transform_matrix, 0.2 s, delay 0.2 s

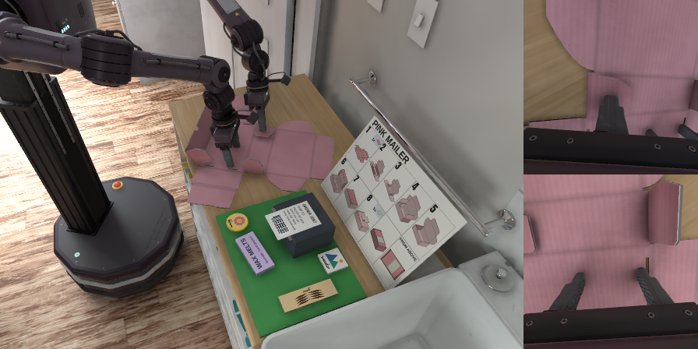R 554 -46 16, 13 0 -99, 1 -100 0, 73. L 619 82 22, 17 -33 -93, 1 -94 34, 0. Base. Camera 810 -889 885, -13 66 -74, 98 20 0
right matrix: 0.991 0.013 0.134 0.554 0.013 -1.000 0.001 -0.046 0.134 0.000 -0.991 0.016; gripper: 0.073
left matrix: 0.985 0.010 0.175 0.619 0.068 -0.941 -0.332 0.082 0.161 0.339 -0.927 0.022; gripper: 0.000
base: 0.000 0.000 0.000

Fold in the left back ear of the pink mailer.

right matrix: 0.991 0.014 0.136 0.554 0.014 -1.000 0.003 -0.046 0.136 -0.001 -0.991 0.007
left matrix: 0.985 0.009 0.174 0.619 0.068 -0.940 -0.334 0.089 0.160 0.340 -0.927 0.032
